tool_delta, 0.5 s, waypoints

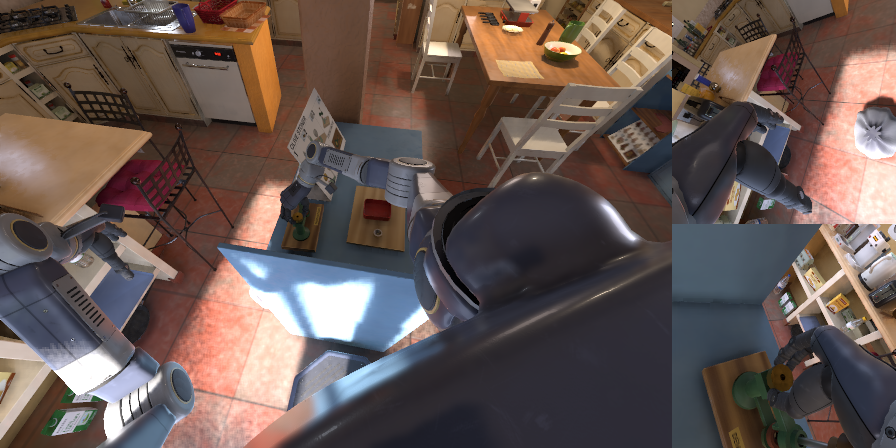R -131 669 486, 0 100 0, -83 0 -55, 29, tips 16 25 124, 25 68 126, 6 68 125, -10 43 56, -22 41 51. L -452 455 234, 0 100 0, 58 0 -81, 96, tips 15 12 123, 21 -106 124, 4 -106 125, -13 -107 122, -28 -104 102. Base. Head -36 56. Camera 1664, 0 83 56, 100 0 0

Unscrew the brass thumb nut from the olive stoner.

R500499501501501540503t500498500i500502500m500502500r500499500l500500500 L500500500 B500500500 E500500
